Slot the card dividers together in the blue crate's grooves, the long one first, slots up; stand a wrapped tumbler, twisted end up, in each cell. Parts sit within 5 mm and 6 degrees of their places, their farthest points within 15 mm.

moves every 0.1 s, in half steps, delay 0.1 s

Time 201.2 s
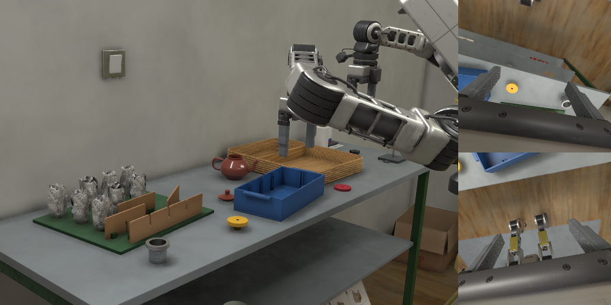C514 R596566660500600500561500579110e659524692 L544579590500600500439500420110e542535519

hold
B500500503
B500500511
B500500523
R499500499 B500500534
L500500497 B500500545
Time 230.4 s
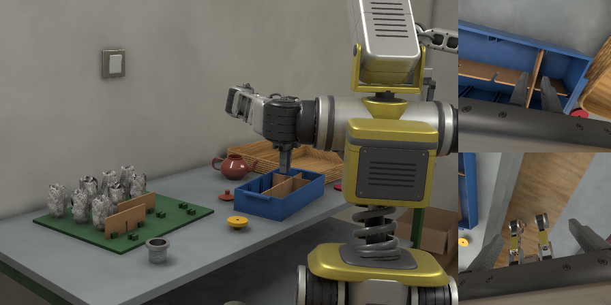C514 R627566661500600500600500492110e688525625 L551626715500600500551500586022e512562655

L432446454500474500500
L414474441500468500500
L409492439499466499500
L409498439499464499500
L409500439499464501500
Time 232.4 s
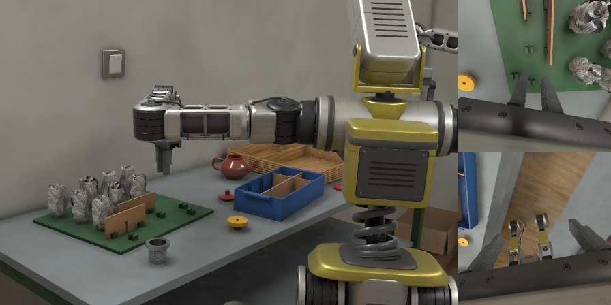C514 R627566661500600500600500492110e688525625 L456615652500600501434499575022e460562581

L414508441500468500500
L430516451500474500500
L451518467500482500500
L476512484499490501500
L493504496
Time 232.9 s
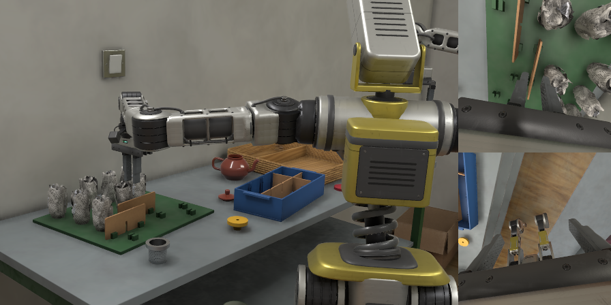C514 R627566661500600500600500492110e689524625 L438618639500600501418500557022e461565571

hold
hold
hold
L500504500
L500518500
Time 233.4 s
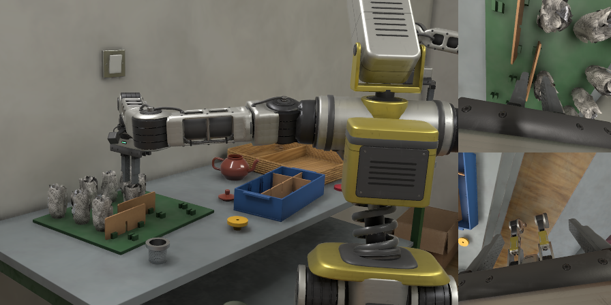C514 R627566661500600500600500492110e689524625 L437618639500600500418500557022e461565571

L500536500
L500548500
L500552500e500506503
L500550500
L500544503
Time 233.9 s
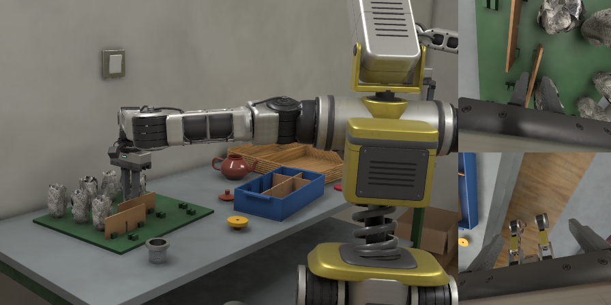C514 R627566661500600500600500492110e689524625 L437629639500600500418500557022e461565571

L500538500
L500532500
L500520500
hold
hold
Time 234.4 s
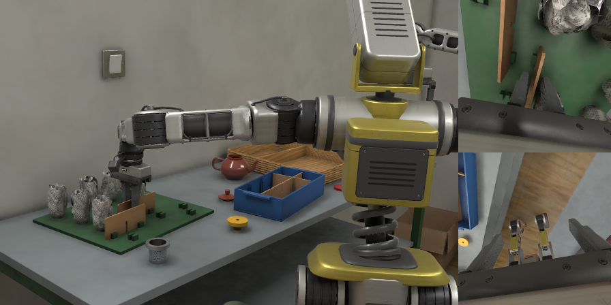C514 R627566661500600500600500492110e689524625 L437637639500600500418500557022e461565573

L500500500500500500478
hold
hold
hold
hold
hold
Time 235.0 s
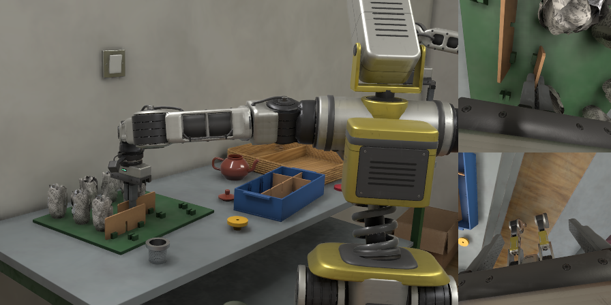C514 R627566661500600500600500492110e689524625 L437637639500600500418500557003e461565573

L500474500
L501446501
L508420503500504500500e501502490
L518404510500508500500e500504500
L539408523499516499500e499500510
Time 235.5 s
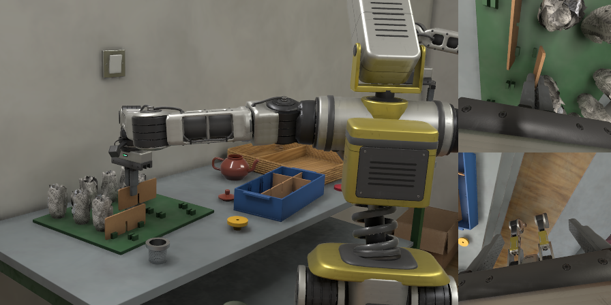C514 R627566661500600500600500492110e688524625 L438624640500600500419500558003e461565571

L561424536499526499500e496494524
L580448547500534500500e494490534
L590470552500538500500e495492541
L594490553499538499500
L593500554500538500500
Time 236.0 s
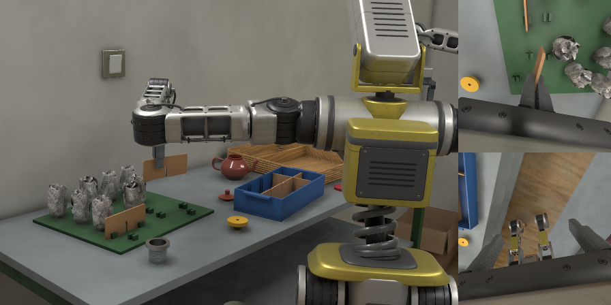C514 R627566661500600500600500492110e688524625 L458609651500600500438500579003e460564578

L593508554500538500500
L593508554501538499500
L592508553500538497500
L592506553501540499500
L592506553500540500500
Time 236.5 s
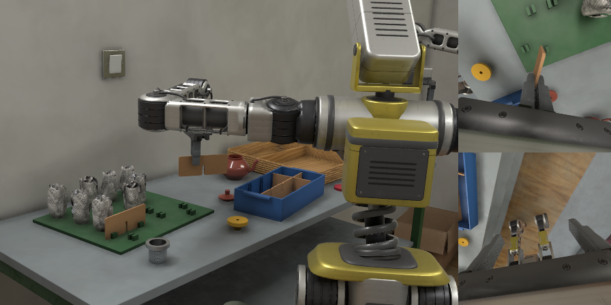C514 R627566661500600500600500492110e689524625 L483611665500600500470500595003e460559595

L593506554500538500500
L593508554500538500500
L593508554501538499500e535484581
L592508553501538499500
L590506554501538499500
